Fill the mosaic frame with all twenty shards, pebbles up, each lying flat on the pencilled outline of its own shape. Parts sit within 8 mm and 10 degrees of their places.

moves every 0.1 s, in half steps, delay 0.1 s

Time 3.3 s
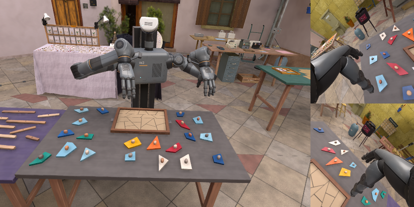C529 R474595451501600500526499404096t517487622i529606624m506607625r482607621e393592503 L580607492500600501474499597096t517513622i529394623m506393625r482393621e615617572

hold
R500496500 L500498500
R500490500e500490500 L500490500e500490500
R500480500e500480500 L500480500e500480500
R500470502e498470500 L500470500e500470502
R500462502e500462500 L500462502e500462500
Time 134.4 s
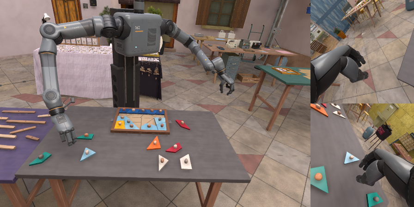C529 R401648410500600500567500426027t516525624i525568625m506568624r487540567e369541490 L637631539500600500415500553027t517475623i525432625m506431625r487460567e574560630

R395504444500492500500
R404508449500492500500
R419514457500492502500
R446524471
R474530487
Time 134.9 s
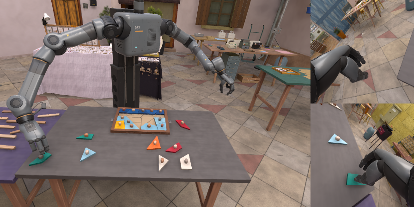C529 R378651397500600500572500431027t516525624i525568625m506568624r487540567e377554481 L637631539500600500415500553027t517475623i525432625m506431625r487460567e574560630

R490522497
hold
hold
hold
R496520501500500498500t500503500i500496500m500498500
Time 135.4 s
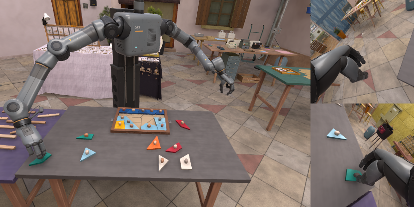C529 R377654397500600500572500430027t516525624i525568625m506568624r487540567e379557480 L637631539500600500415500553027t517475623i525432625m506431625r487460567e574560630

R494538501500502498500t500506500i499494500m500495500
R496538501i499494500
R498526500t500505500i499494500m500495500
R500514500t500505500i499494500m500495500
R500508502t500505500i499494500m500495500
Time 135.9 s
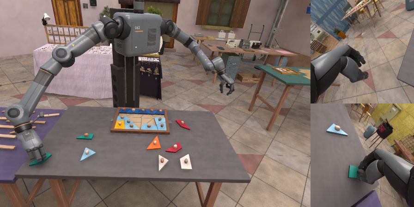C529 R376660397501600500571499430013t516531624i525560625m506561625r487540567e385566478 L637631539500600500415500553027t517475623i525432625m506431625r487460567e574560630

Rt500501499i500498499m500495500
R498510502500500500500t501503499i500497499m500499500
Rt501509498i500494499m500498499r500500499
Rt502515496i499492498m500496498r500500497
Rt502519494i499489496m500493496
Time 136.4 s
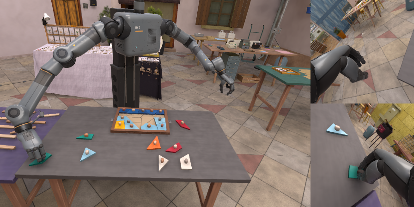C529 R377660397501600499571499430009t516533624i524558626m506558624r487540565e386566478 L637631540500600500415500553027t517475623i525432625m506431625r487460567e574560630

Rm500494497r500500497
R500508502r500500497
Rr500500497
Rr500500497
R498504502
R498480502r500501497
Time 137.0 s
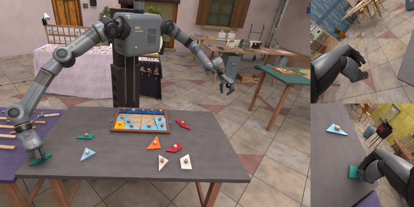C529 R377660397501600500571499430008t516533624i524558625m506558624r487540560e385566479 L637631539500600500415500553027t517475623i525432625m506431625r487460567e574560630

R503454504500502502500
R522438513500508502500e439424541
R545434530500512500500r500501499e438418551
R565448544498514500500
R587476559500518500500
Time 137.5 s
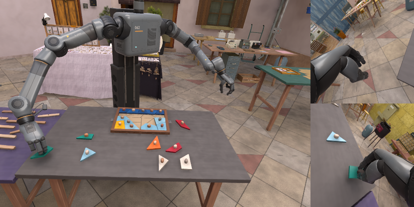C529 R382648401500600500566500425008t516533624i524558625m506558624r487542557e371546489 L637630539500600500415500553027t517475623i525432625m506431625r487460567e574560630

R600494569500522500500
R603500575500524498500
R601500573500522498500
R601498575500522498500
R601498571500524498500
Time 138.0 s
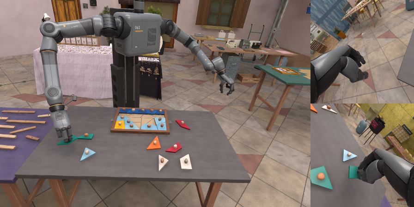C529 R411646422500600500548500412008t516533624i524558625m506558624r487542557e366538498 L637630539500600500415500553027t517475623i525432625m506431625r487460567e574560630

R601500571500524500500
R601500571500522500500
R601500573500522500500e505540505
R599500573500524500500e509554505
R597498572500524500500e515570508
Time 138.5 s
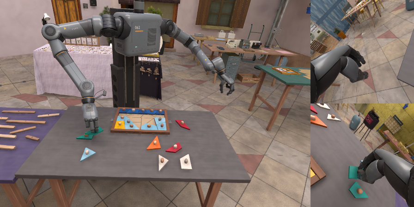C529 R438647441500600500527500404008t516533624i524558625m506558624r487542557e366546501 L637631539500600500415500553027t517475623i525432625m506431625r487460567e574560630

R599498571500524500500e524590515
R599500571502524500500e537602519
R599500571502522500500e550610525
R599500571500522500500e565612529
R599500571500524500500e579610532
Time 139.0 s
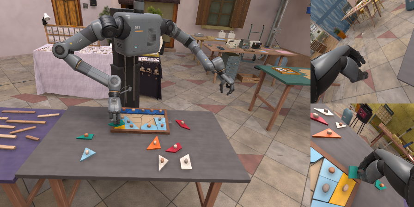C529 R464646461500600500506500400008t516533624i524558625m506558624r487542557e378573507 L637631539500600500415500553027t517475623i525432625m506431625r487460567e574560630

R599500571500524500500e591602532
R599502571502524500500e602592534
R599500571502524500500e608580536
R599500571500524500500e614566537
R599500573500524500500e618554538
